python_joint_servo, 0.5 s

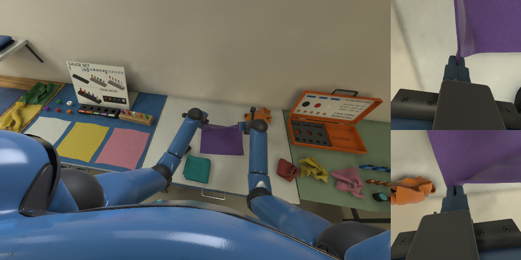R joints 0 13 88 9 -67 167, 640 -179 916, 56 15 -82, -23 97 2, 4. L joints -16 17 83 1 -71 -92, 628 52 913, 47 -16 -87, -83 27 -49, 3. Torso joints 757. Base. Head 10 58. Camera 98 12 1668, 52 9 -85, 17 -98 0
right.servo_j([-0.007, 0.225, 1.535, 0.160, -1.166, 2.906])
right.gripper.move(0.004)
left.servo_j([-0.282, 0.300, 1.456, 0.023, -1.240, -1.611])
left.gripper.move(0.003)
torso.move(0.757)
base.move(0.000, 0.000, 0.000)
head.move(0.174, 1.013)

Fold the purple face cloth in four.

right.servo_j([0.004, 0.097, 1.680, 0.178, -1.136, 2.889])
right.gripper.move(0.000)
left.servo_j([-0.318, 0.129, 1.660, 0.002, -1.207, -1.565])
head.move(0.176, 1.013)
